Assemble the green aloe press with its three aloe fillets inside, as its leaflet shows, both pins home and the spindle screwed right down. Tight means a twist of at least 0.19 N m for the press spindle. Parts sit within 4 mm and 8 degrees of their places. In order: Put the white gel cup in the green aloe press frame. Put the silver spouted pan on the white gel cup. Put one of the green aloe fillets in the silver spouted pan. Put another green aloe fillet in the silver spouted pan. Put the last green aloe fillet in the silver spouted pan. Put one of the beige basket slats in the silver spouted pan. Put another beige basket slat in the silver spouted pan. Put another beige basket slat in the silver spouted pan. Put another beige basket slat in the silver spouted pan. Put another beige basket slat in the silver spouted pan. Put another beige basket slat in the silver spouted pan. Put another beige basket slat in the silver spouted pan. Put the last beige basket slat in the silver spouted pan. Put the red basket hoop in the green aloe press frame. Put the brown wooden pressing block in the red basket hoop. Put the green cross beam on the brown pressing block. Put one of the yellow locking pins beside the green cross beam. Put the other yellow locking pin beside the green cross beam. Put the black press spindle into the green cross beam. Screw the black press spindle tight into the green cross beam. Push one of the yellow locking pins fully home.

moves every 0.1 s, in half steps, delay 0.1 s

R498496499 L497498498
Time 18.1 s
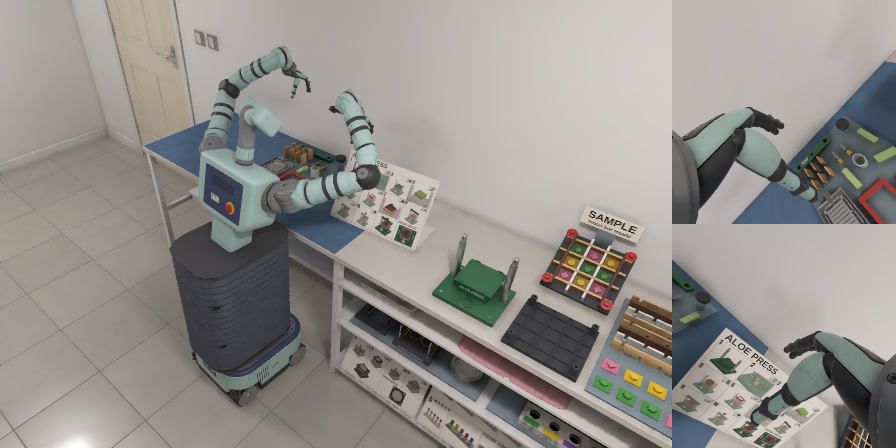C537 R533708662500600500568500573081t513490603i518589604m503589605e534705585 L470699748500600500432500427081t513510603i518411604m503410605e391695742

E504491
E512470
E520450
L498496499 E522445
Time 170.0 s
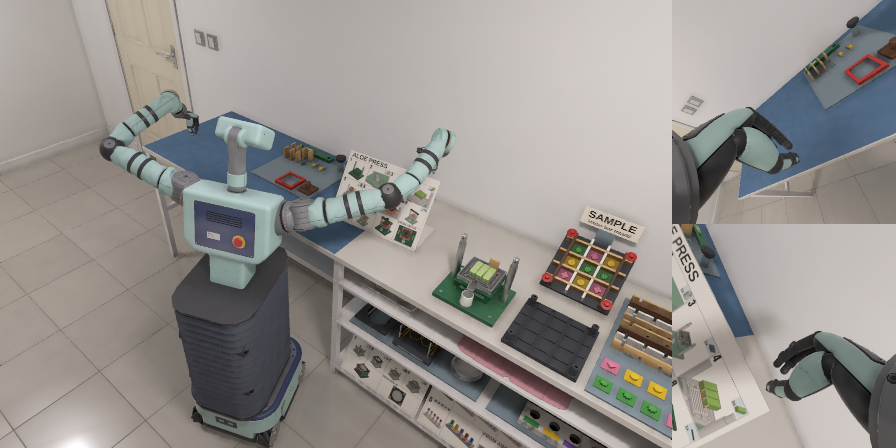C537 R602731651502600502520498598018t513524605i520554605m506555606e554719577 L352730706500600500463500407001t513471604i513451605m506463562e302712633

B498528544
B498519531
B499510516
B502504508
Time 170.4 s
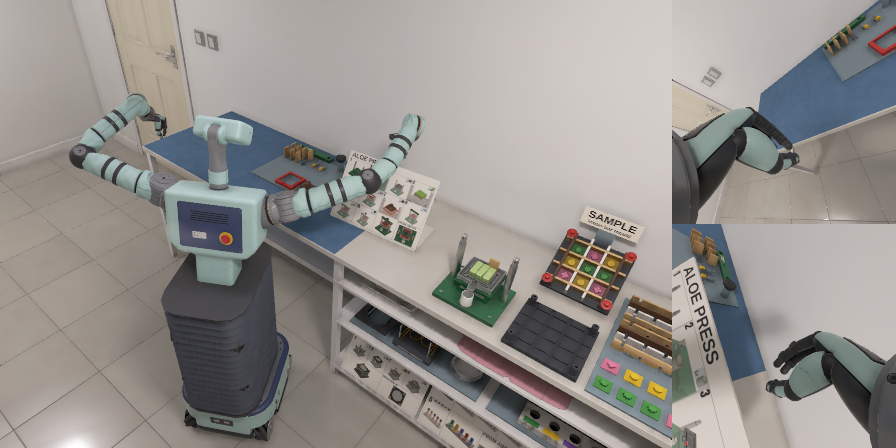C537 R579731675502600502508498600018t513524605i520554605m506555606e539719599 L324730699500600500474500403001t513471604i513451605m506463562e282712619

B509504514
B517507528
B525511542
B532516554
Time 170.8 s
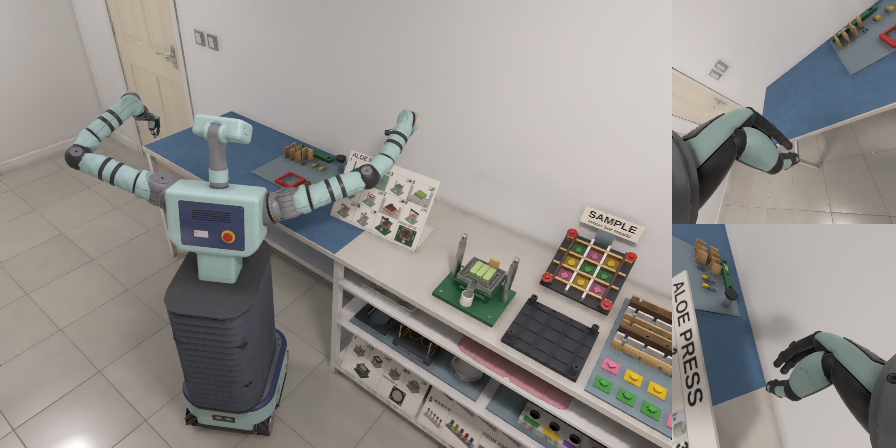C537 R573732691501600502502498600018t513524605i520554605m506555606e536720611 L317729698499600500481500402001t513471604i513451605m506463562e278712617

B537519563
B539520569
B541521571
B541521571
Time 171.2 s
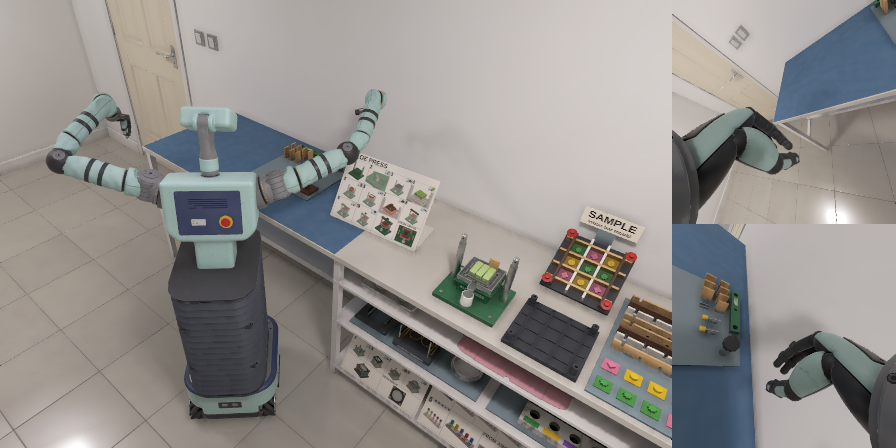C537 R538732740501600502482498598018t513524605i520554605m506555606e520720650 L286730697500600500500500400001t513471604i513451605m506463562e266712609

B538520568
B535518562
B530515552
B523512539
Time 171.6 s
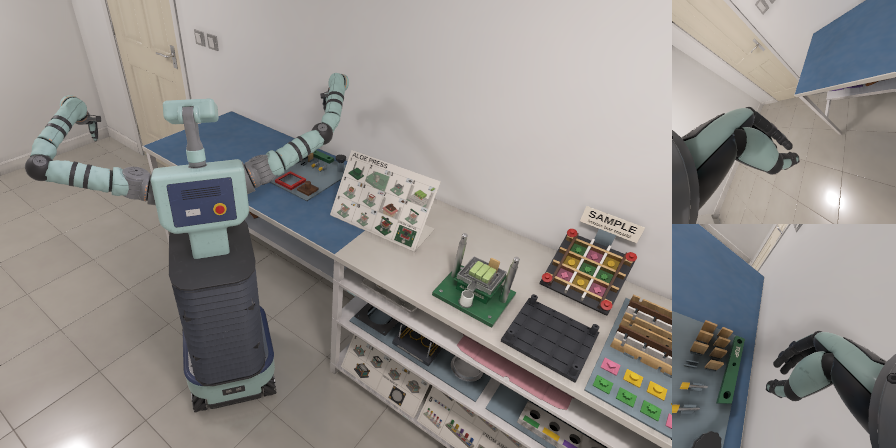C537 R495732780501600502463498593018t513524605i520554605m506555606e495719690 L257730688500600500520500402001t513471604i513451605m506463562e254712597

B515508526
B507503512
hold
hold
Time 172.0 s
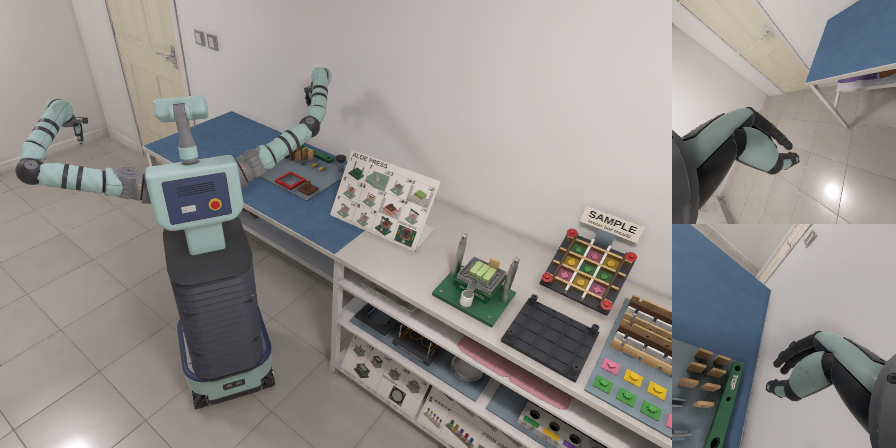C537 R479731791501600503457498590018t513524605i520554605m506555606e482719705 L247730684500600500526500404001t513471604i513451605m506463562e250712592

hold
hold
hold
hold
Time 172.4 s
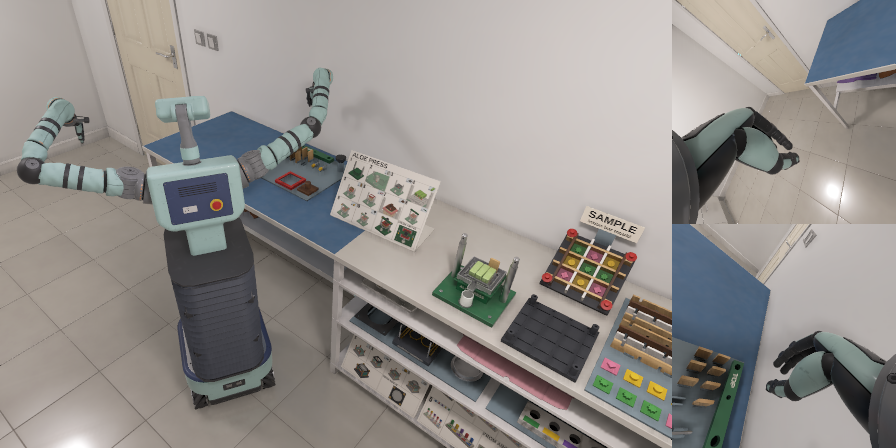C537 R480732791501600503457498590018t513524605i520554605m506555606e482719705 L248730684500600500526500404001t513471604i513451605m506463562e250712592

hold
hold
hold
R499514496500496500500
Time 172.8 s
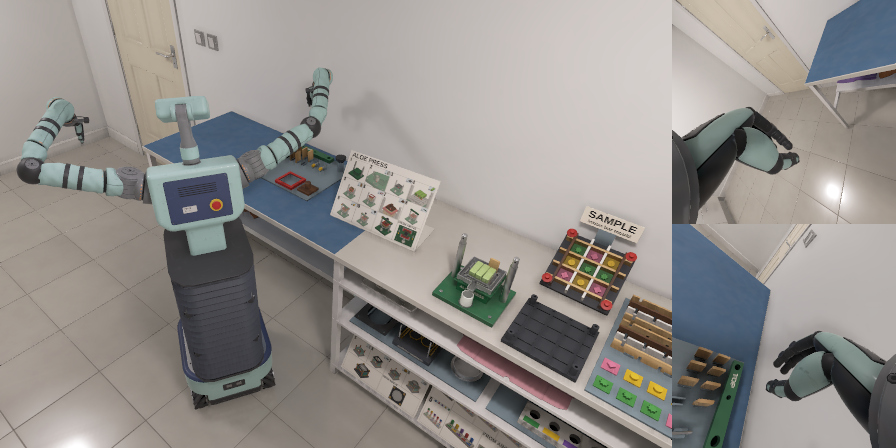C537 R481732791501600503457498590018t513524605i520554605m506555606e482719705 L248730684500600500526500404001t513471604i513451605m506463562e250712592

R497534493500490500500
R498560489500484500500
R497580487498478500500
R497592485498476502500
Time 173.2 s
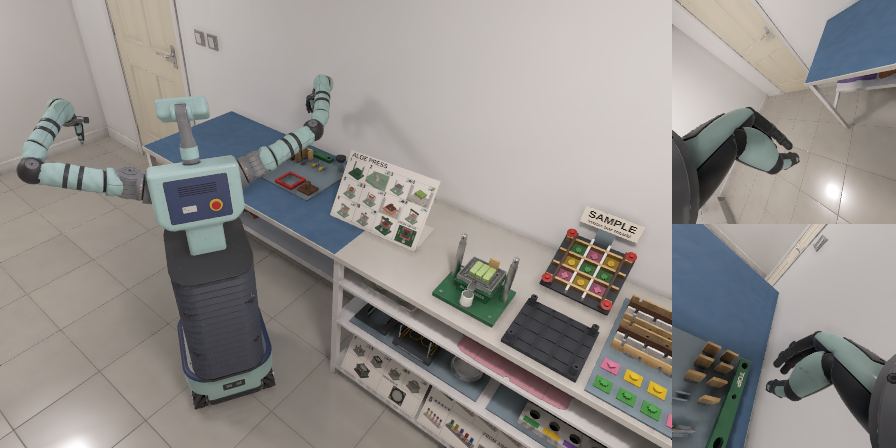C537 R480742790501600503449498586018t513524605i520554605m506555606e485722702 L248730684500600500526500404001t513471604i513451605m506463562e250712592

R497596485498474502500
R497594485498474502500
R497592487498474500500
R497590487498474500500
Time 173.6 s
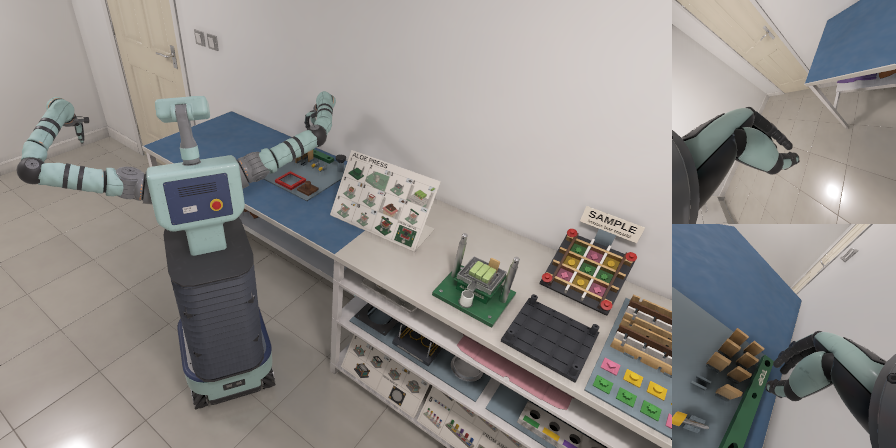C537 R479764787500600501433499574018t513524605i520554605m506555606e488726699 L248730684500600500526500404001t513471604i513451605m506463562e250712592

R497586487498476502500
R496576489500484500500
R497564493500494500500
R499554496
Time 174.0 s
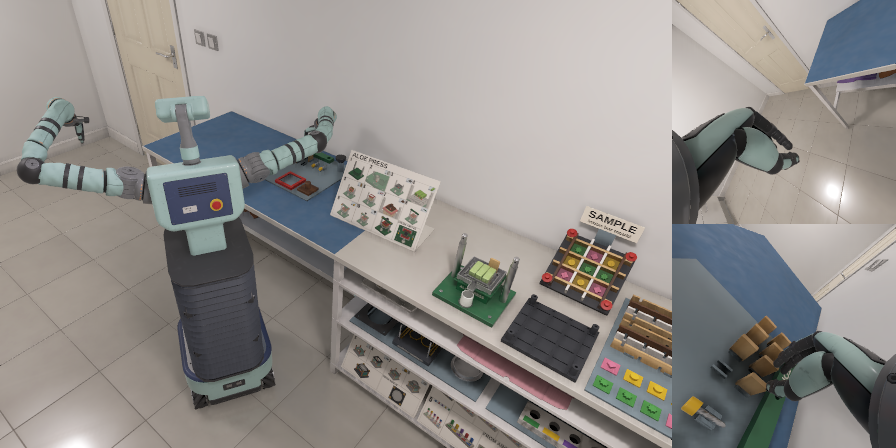C537 R478783785500600500423500564018t513524605i520554605m506555606e489734700 L248730684500600500526500404001t513471604i513451605m506463562e250712592

R501544496e499534506
R498532498e499532506
R498522498
hold
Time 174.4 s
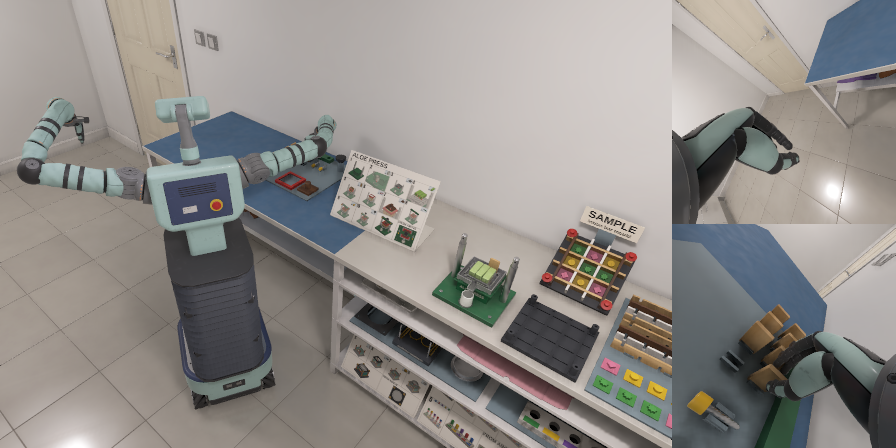C537 R478792785500600500423500564018t513524605i520554605m506555606e489740701 L248730684500600500526500404001t513471604i513451605m506463562e250712592

R501498496
R501496496
hold
hold
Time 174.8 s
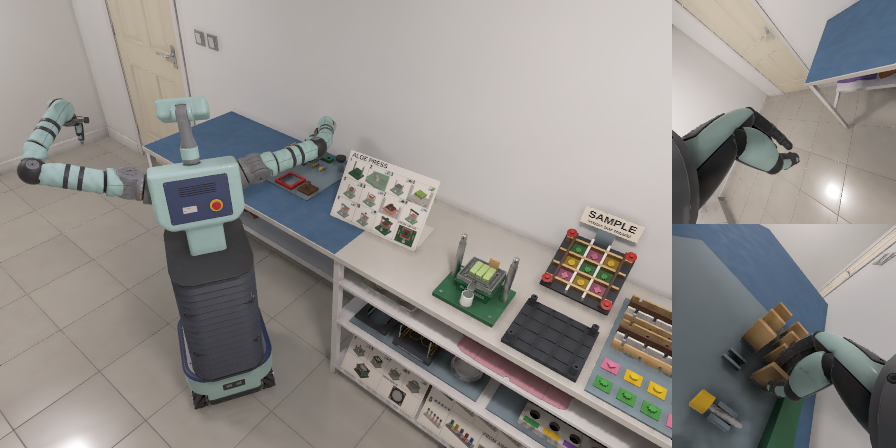C537 R479793785500600500423500564018t513524605i520554605m506555606e489741701 L248730684500600500526500404001t513471604i513451605m506463562e250713593

Rt500505500i500497500m500497500
Rt500507500i500495500m500494500
Rt500507500
Rt500506500i500495500m500494500
Rt500506500i500495500m500494500
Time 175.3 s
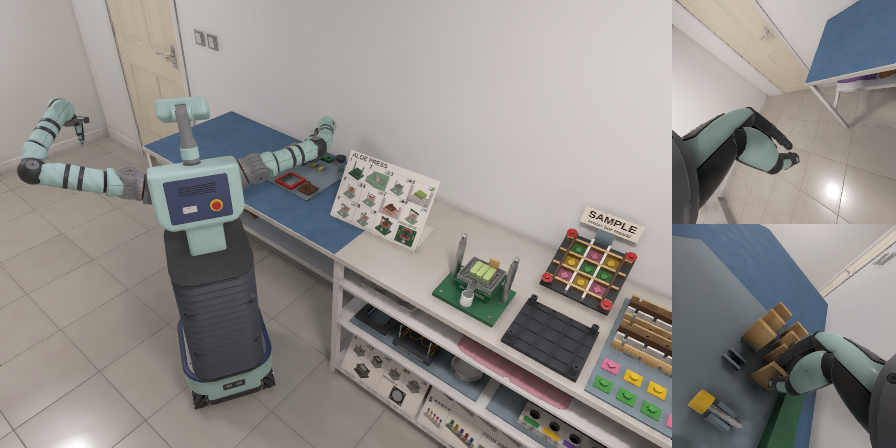C537 R479793785500600500423500564007t513530605i520550605m506550606e489741701 L248730684500600500526500404001t513471604i513451605m506463562e250713593

Rt500501499i499495500m500498499
Rt500506497i499498499m499498498
Rt501513495i498497498m499495497
Rt502519493i498495497m499493496
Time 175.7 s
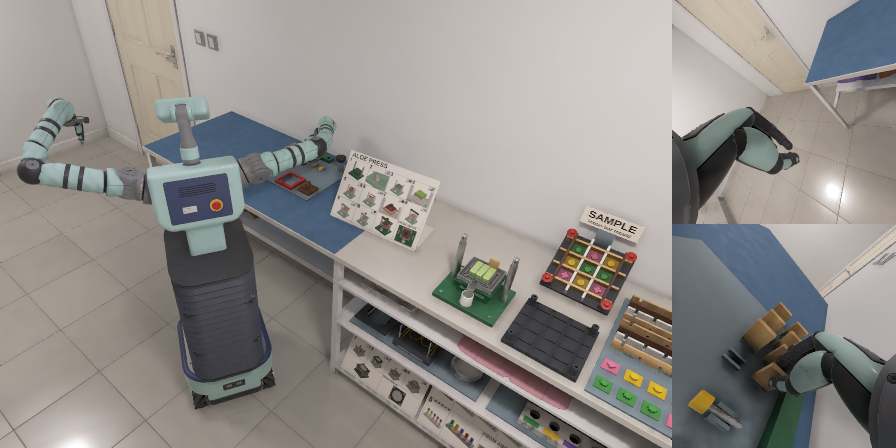C537 R478793785500600500423500564005t512531605i520548606m505548605e489741701 L248730684500600500526500404001t513471604i513451605m506463562e250713593

Ri499493497m500492496
Ri499492497
hold
hold
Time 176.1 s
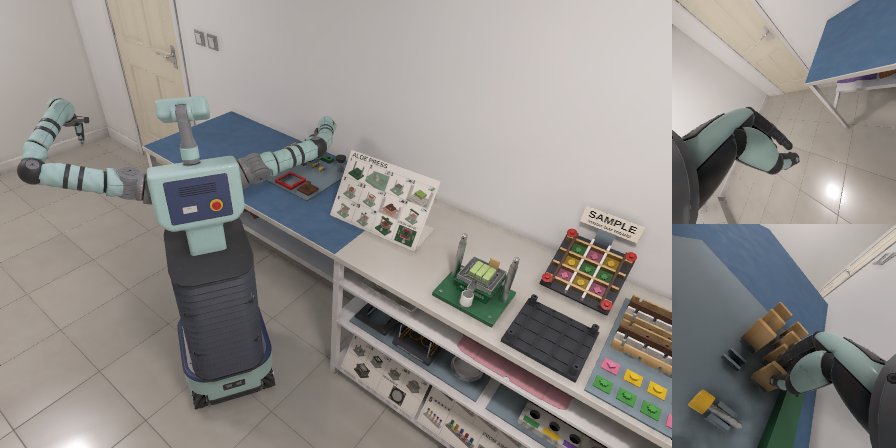C537 R479793785500600500423500564003t513533604i520548605m506548605e489741701 L248730684500600500526500404001t513471604i513451605m506463562e250713593

R498488498
R498480498
R500468498
R500460498
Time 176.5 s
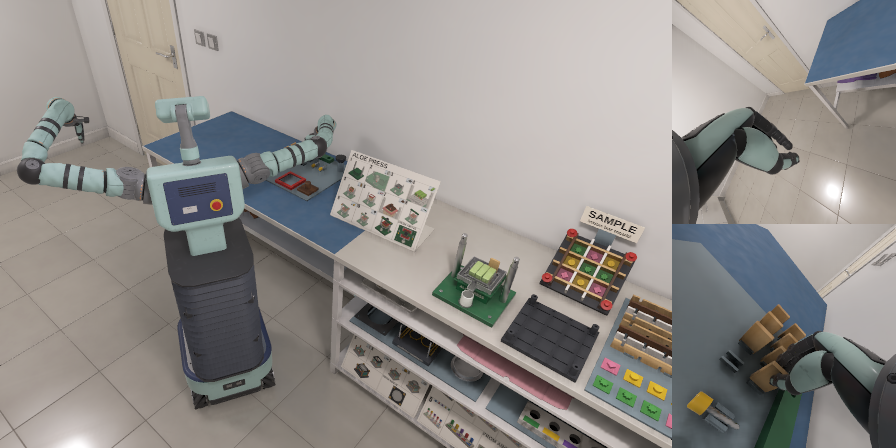C537 R478791785500600500423500564003t513532604i520548605m506548605e489740701 L248730684500600500526500404001t513471604i513451605m506463562e250713593

R499466496
R499476496
R500486498
hold
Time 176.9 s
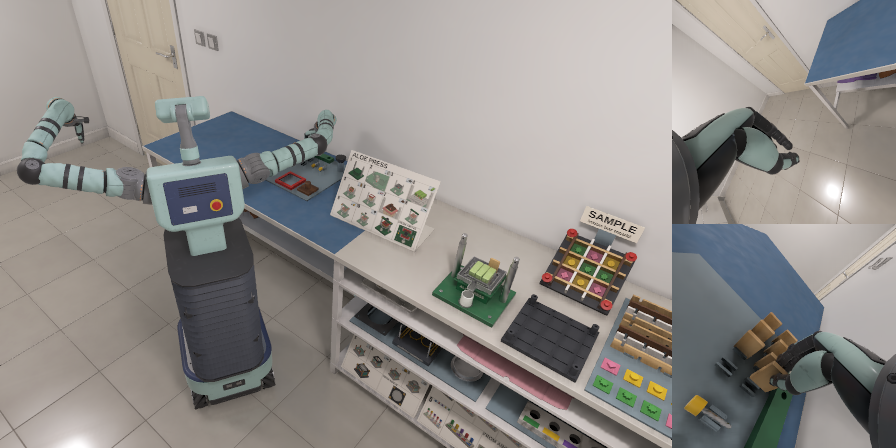C537 R478785785500600500423500564003t513532604i520548605m506548605e489737700 L248730684500600500526500404001t513471604i513451605m506463562e250713593

hold
hold
R501478494500504500500
R502458490500508500500
R505432487502514500500
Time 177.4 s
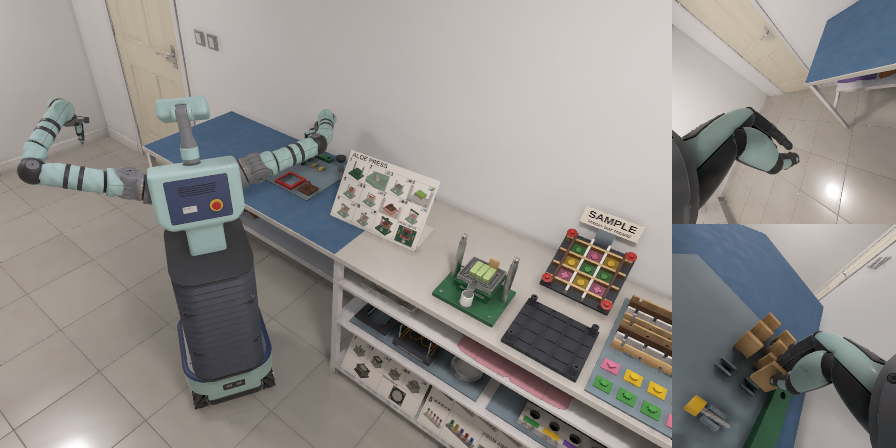C537 R479783785500600500424500565003t513532604i520548605m506548605e489736700 L248730684500600500526500404001t513471604i513451605m506463562e250713593

R507410485502520500500
R506400483500522502500
R506398483500524502500
R508400483500524502500
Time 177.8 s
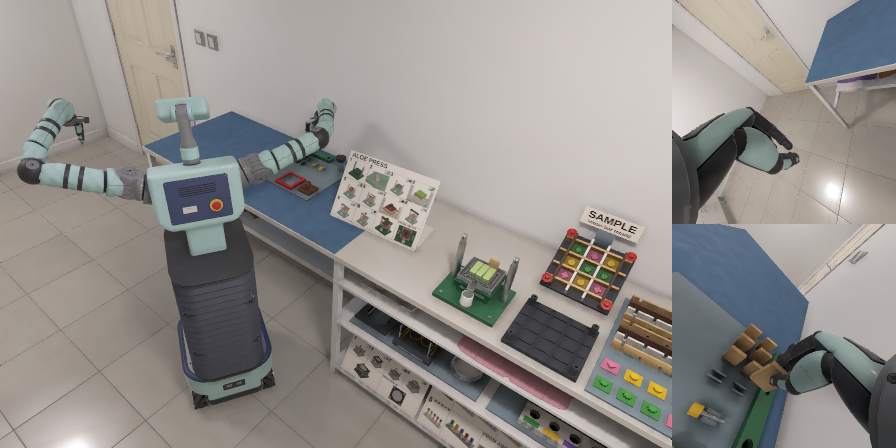C537 R480766783499600501433499575003t513532604i520548605m506548605e491725694 L248730684500600500526500404001t513471604i513451605m506463562e250713593

R508398483502522502500
R507398485502522502500
R508398483502522502500
R506400483500522502500
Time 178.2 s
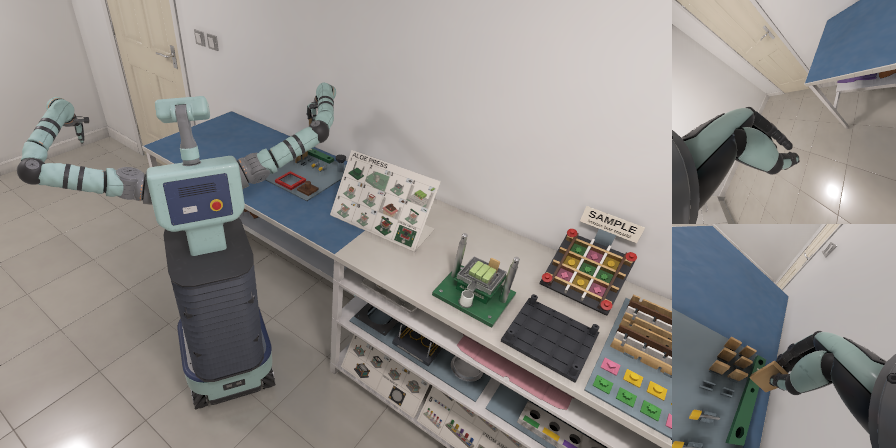C537 R481744780498600501448498585003t513533604i520548605m506548605e491717690 L248730684500600500526500404001t513471604i513451605m506463562e250713593

R506406483500522500500
R505428487500518500500e492504519
R504452491500512500500
R501474494
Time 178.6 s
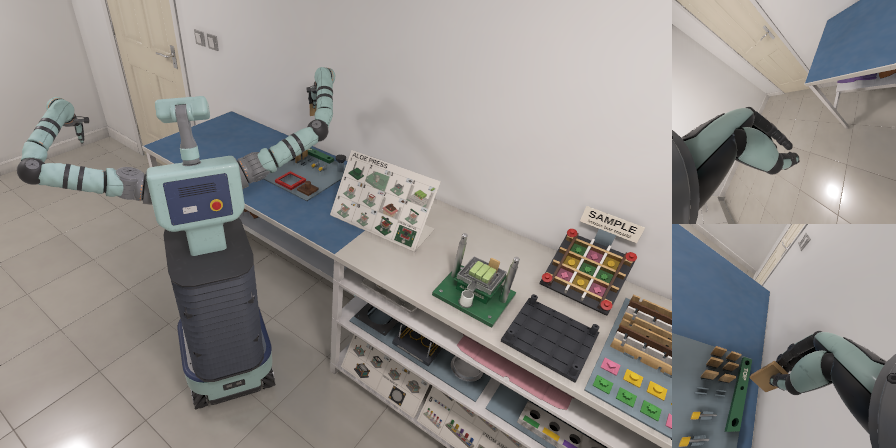C537 R483725777498600502462497592003t513533604i520548605m506548605e490716692 L248730684500600500526500404001t513471604i513451605m506463562e250713593

hold
R500496498
hold
hold
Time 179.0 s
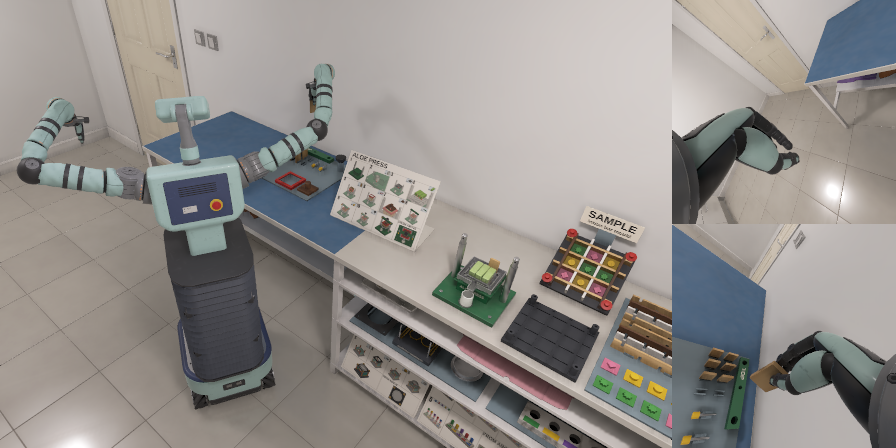C537 R483722776498600502464498593003t513533604i520548605m506548605e489717693 L248730684500600500526500404001t513471604i513451605m506463562e250712593

B500500499
B495499492
B487496480
B477494466
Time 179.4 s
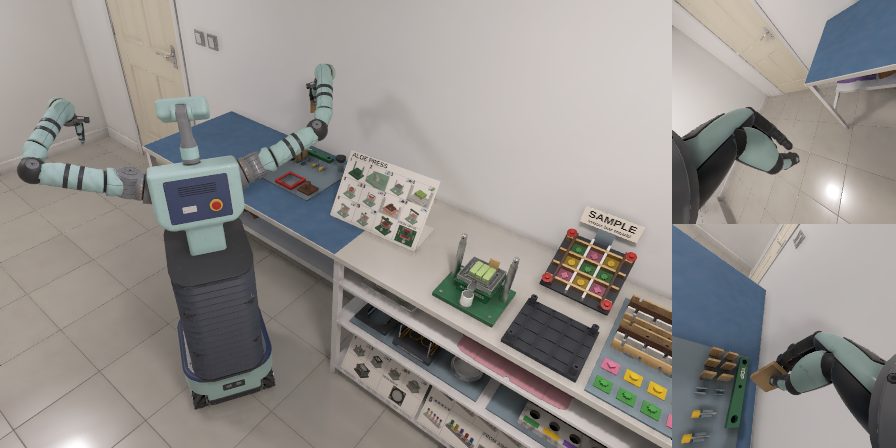C537 R484722775498600501465498594003t513533604i520548605m506548605e491717692 L249730685500600500525500403001t513471604i513451605m506463562e250712593

B469493453
B462491442
B457490434
B455490430
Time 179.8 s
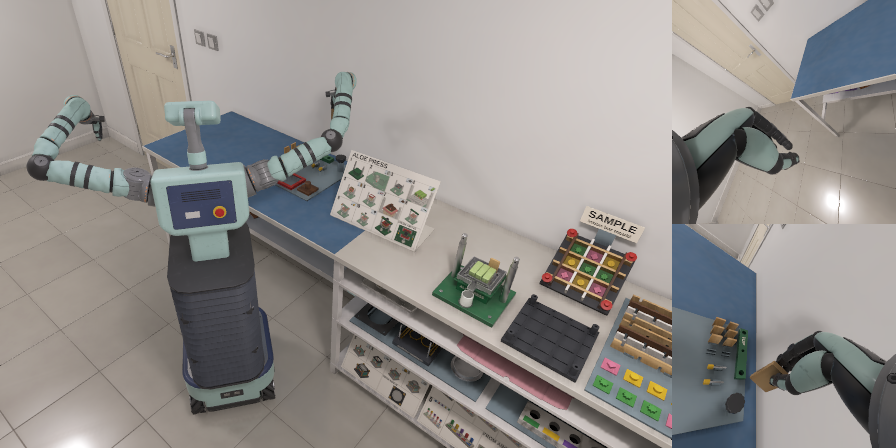C537 R513721748498600502478498597003t513533604i520548605m506548605e508716664 L268729691500600500512500401001t513471604i513451605m506463562e256712599

B454490429
B455490431
B459491436
B464492445
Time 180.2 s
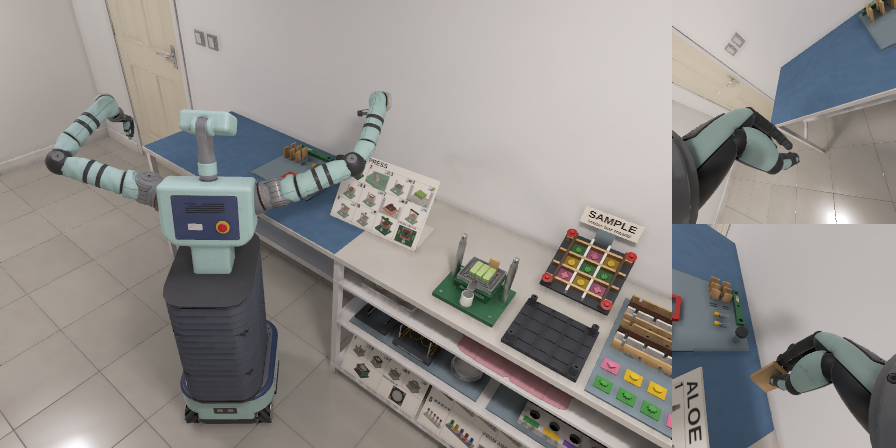C537 R550722699498600502499498600003t513533604i520548605m506548605e526717619 L298729695500600500490500400001t513471604i513451605m506463562e267712609

B472493457
B481495470
B490497484
B497497491
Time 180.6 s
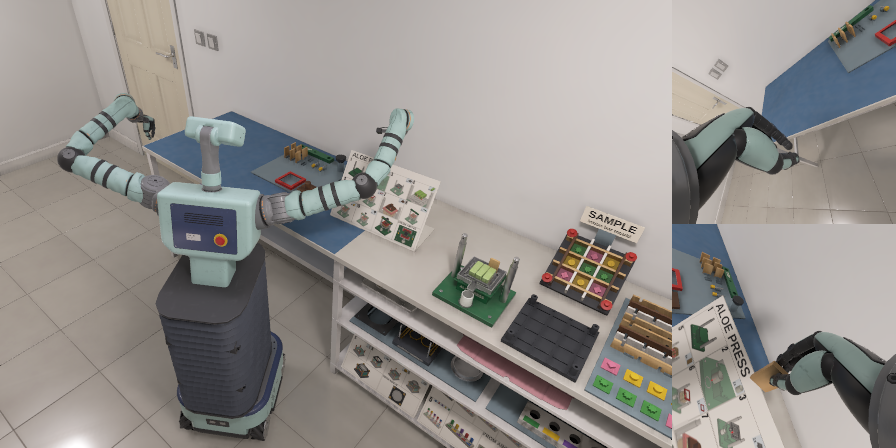C537 R567721663499600503513497599003t513533604i520548605m506548605e533717589 L317729694500600500477500403001t513471604i513451605m506463562e274712614

B501491485
B503483472
B503475459
B503468447
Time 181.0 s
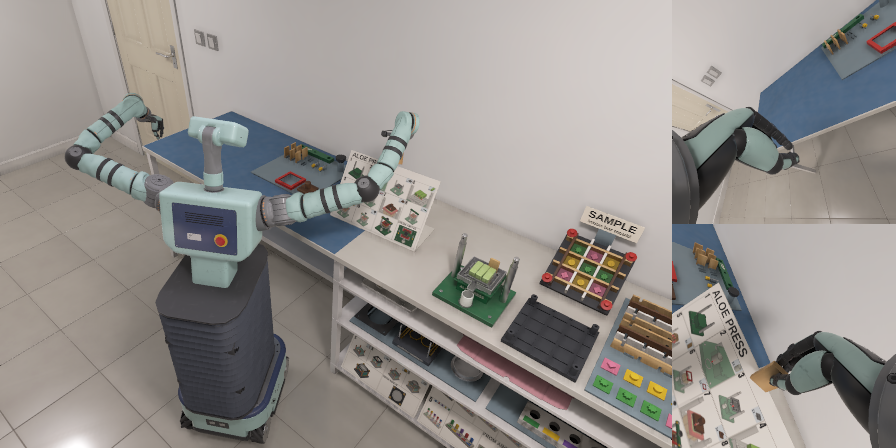C537 R574721655500600502518498598003t513533604i520548605m506548605e538717580 L326731699501600500472500404001t513471604i513451605m506463562e281712620

B504462438
B504458431
B503457428
B503457428
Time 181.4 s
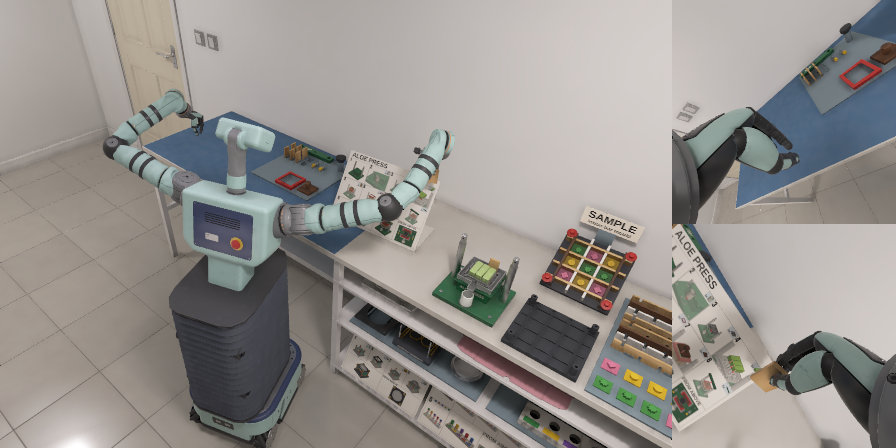C537 R605722619500600503536498593003t513533604i520548605m506548605e553717553 L369730708500600500455500411001t513471604i513451605m506463562e309712639

B504459431
B503463438
B503468447
R490494501 B503475458
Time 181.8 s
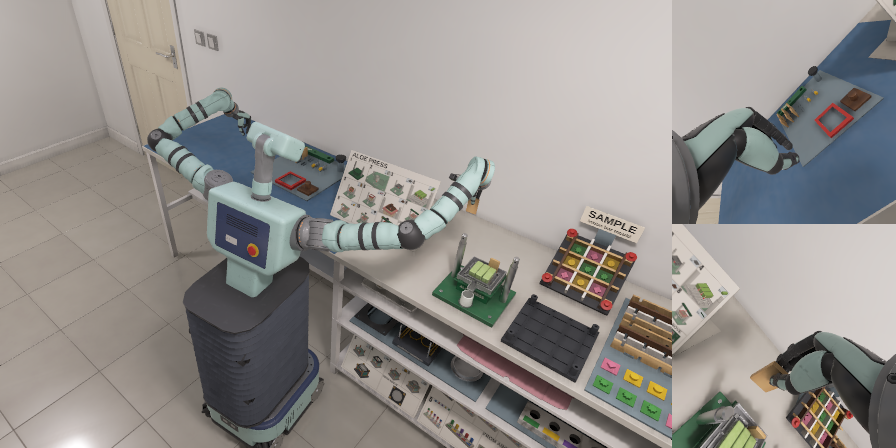C537 R629722572500600503554498584003t513533604i520548605m506548605e565717519 L417729709500600500437500422001t513471604i513451605m506463562e343712654

B502483471
B500492486
hold
hold
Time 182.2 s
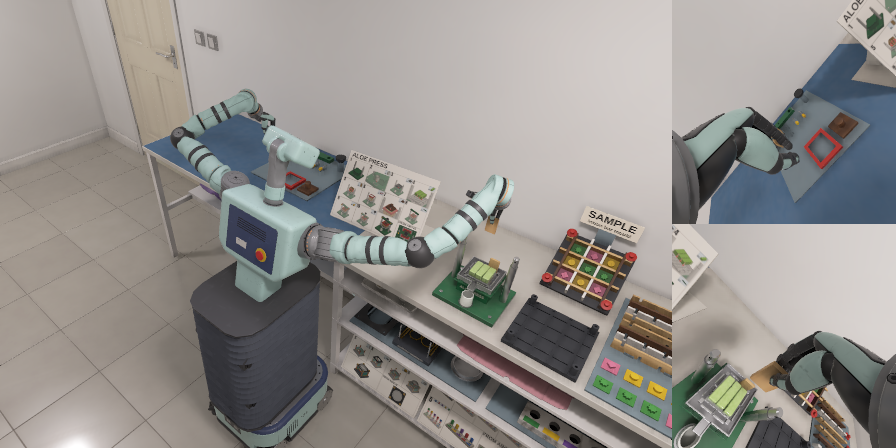C537 R637722550500600503562498578003t513533604i520548605m506548605e567716503 L438729706499600500430500428001t513471604i513451605m506463562e359712658

hold
hold
hold
hold
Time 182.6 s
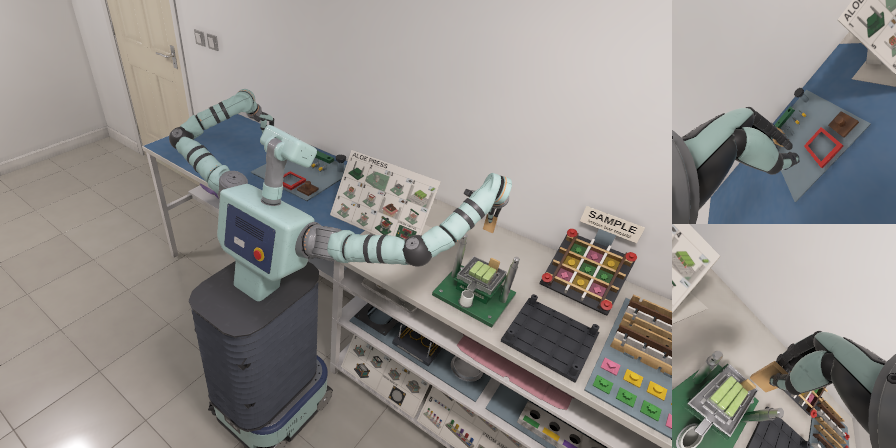C537 R635721551500600503562498579003t513533604i520548605m506548605e567717503 L437730707500600500430500428001t513471604i513451605m506463562e359712658

hold
hold
hold
R502514507
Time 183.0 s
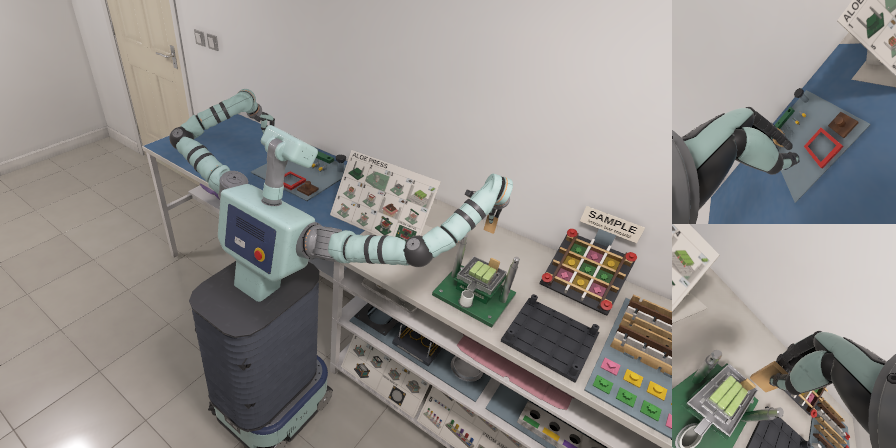C537 R635722551500600503562498579003t513533604i520548605m506548605e567717503 L437730706500600500430500428001t513471604i513451605m506463562e359712658

R508534515
R515558525
R520578535
R523588537
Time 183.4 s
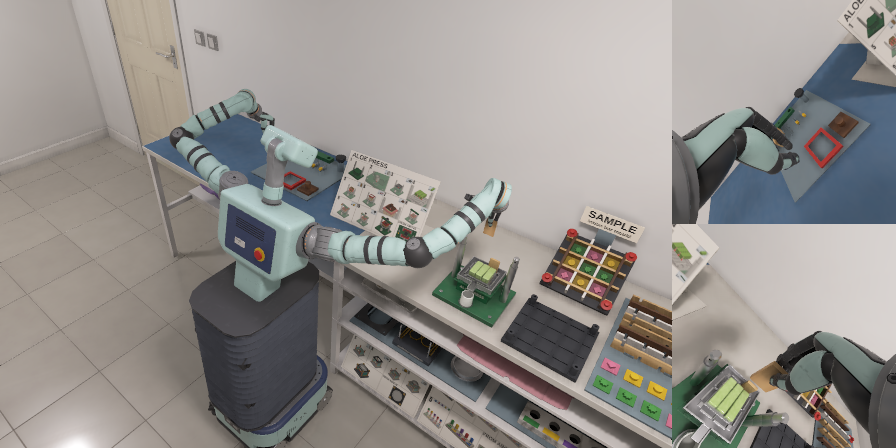C537 R638729555500600503562498579003t513533604i520548605m506548605e567718503 L437730706500600500430500428001t513471604i513451605m506463562e359712658

R523588540
R520588537
R517584532
R511574521
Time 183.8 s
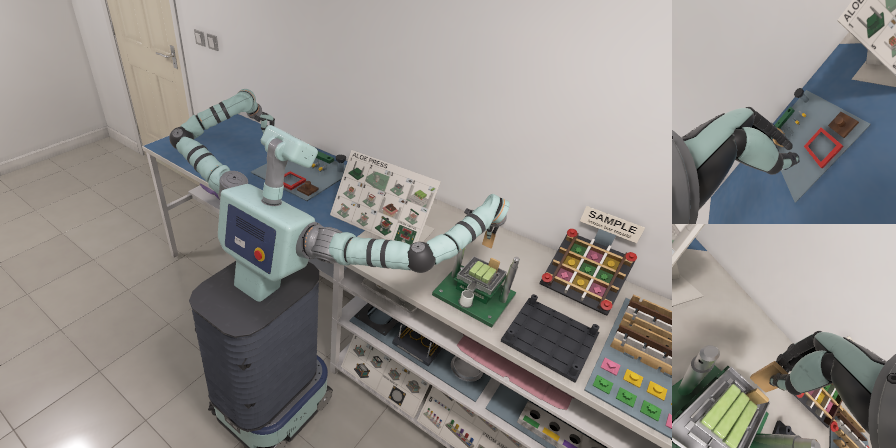C537 R643749563500600503562498579003t513533604i520548605m506548605e571725505 L437730707500600500430500428001t513471604i513451605m506463562e359712658

R505562510
R500548503
R499536499
R497518497
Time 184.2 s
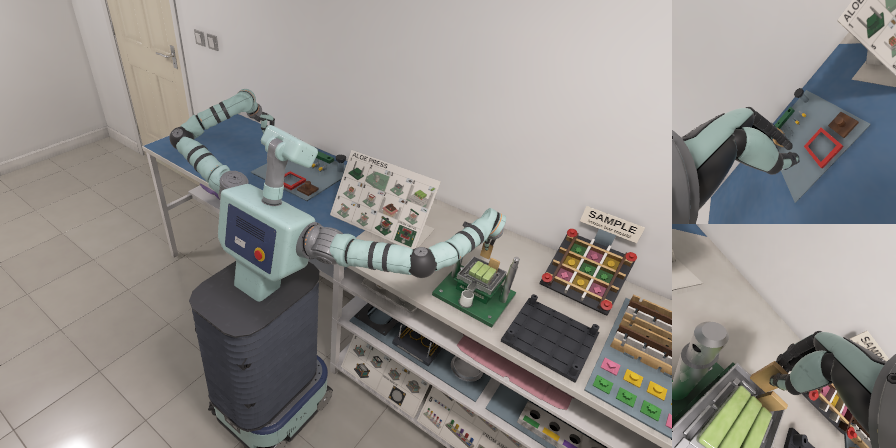C537 R645764566500600503562498579003t513533604i520548605m506548605e572730506 L437730706500600500430500428001t513471604i513451605m506463562e359712658

R496504499
hold
hold
R497514494503502500500
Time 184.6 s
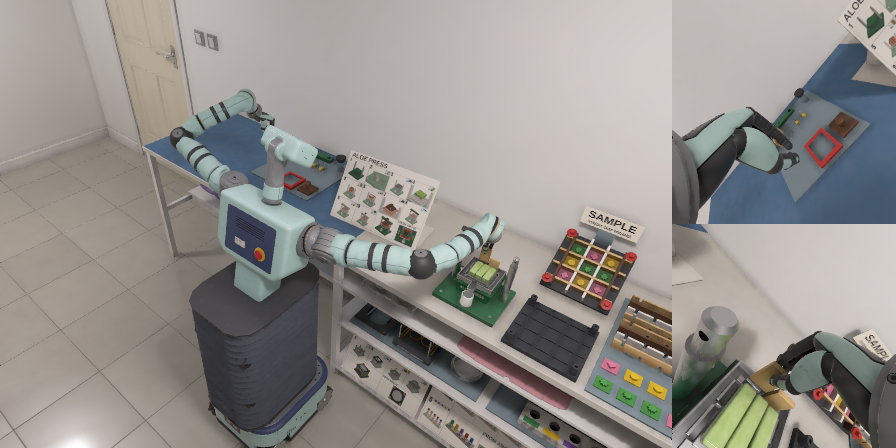C537 R645767566500600503562498579003t513533604i520548605m506548605e572731505 L437730706500600500430500428001t513471604i513451605m506463562e359712658

R495530493
R497522494
R497508497
R497504500
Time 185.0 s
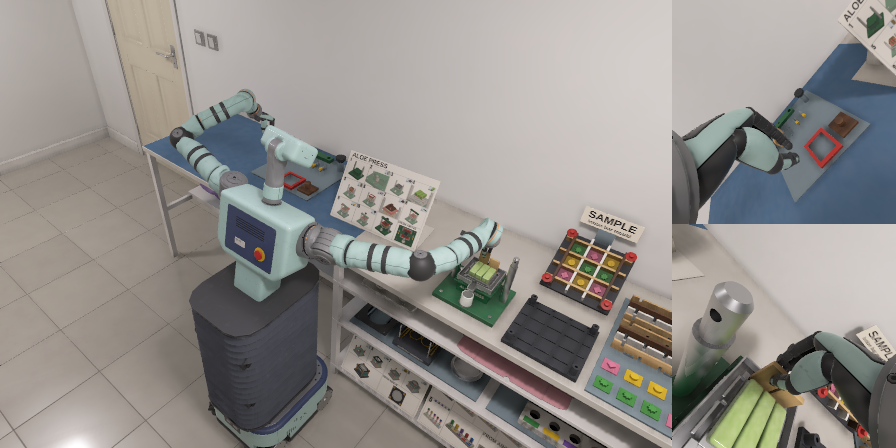C537 R645772566500600504562497578003t513533604i520548605m506548605e571731504 L437730706500600500430500428001t513471604i513451605m506463562e359712658

R497506500
R497510497
R497512497
R499506499
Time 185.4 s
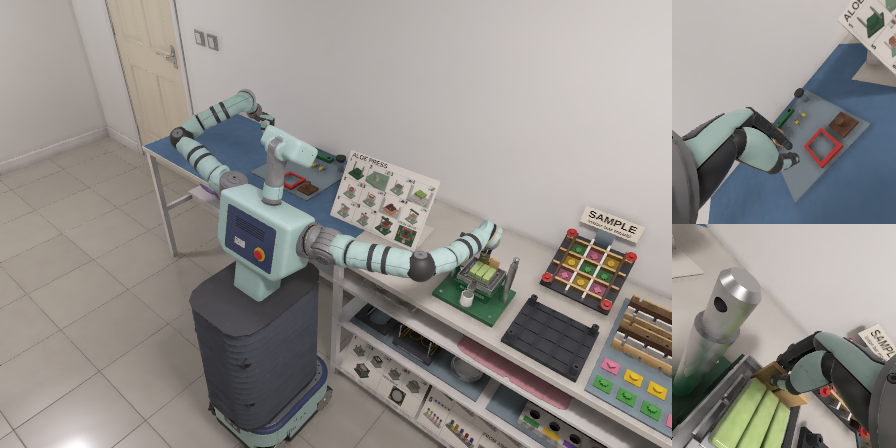C537 R645774566500600504563497578003t513532604i520548605m506548605e571732504 L437730706500600500430500428001t513471604i513451605m506463562e359712658

hold
hold
Rt501512496i499495498m499494497
Rt500504499i500498499m499498499
Rt500499500i500501500m500501500
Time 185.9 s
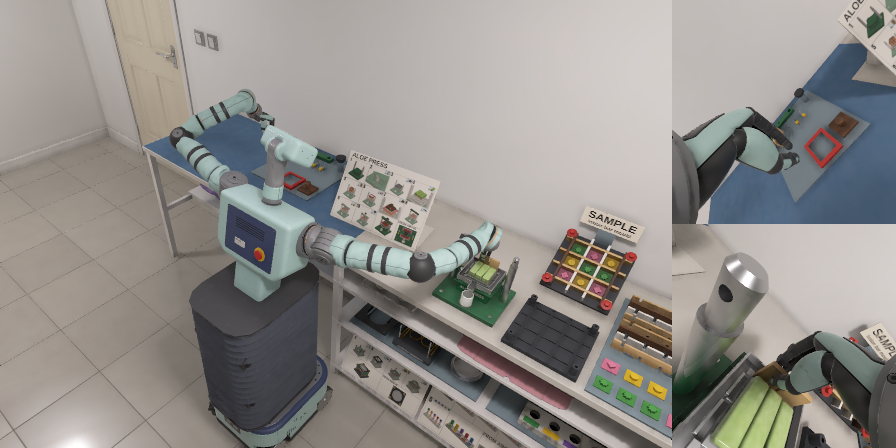C537 R645775566500600504562497578003t513532605i520548605m506548605e571733504 L437730706500600500430500428001t513471604i513451605m506463562e359712658

Rt500499500i500501500m500501500
Rt500498500i500502500m501502500
Rt500498500i500503500m500502500
Rt500494500i500506500m500506500
Ri500504500m499504500
hold
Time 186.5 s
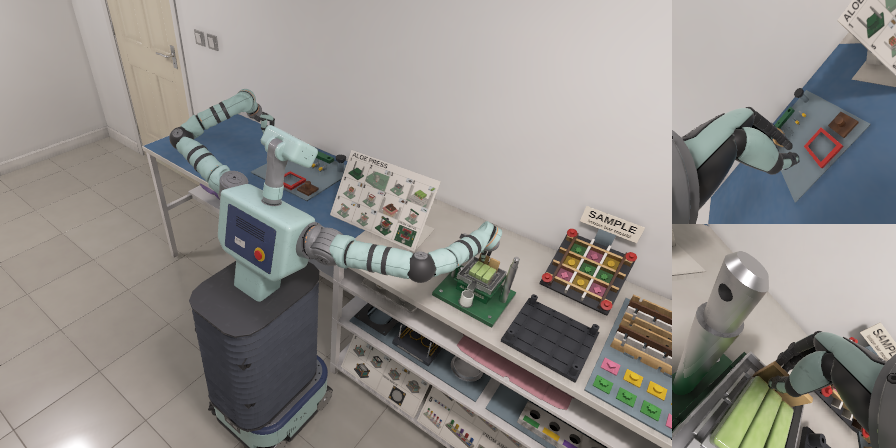C537 R645775566500600504562497578011t512528605i520552605m506552605e571733504 L437730706500600500430500428001t513471604i513451605m506463562e359712658

hold
hold
hold
R497494497
R497478497
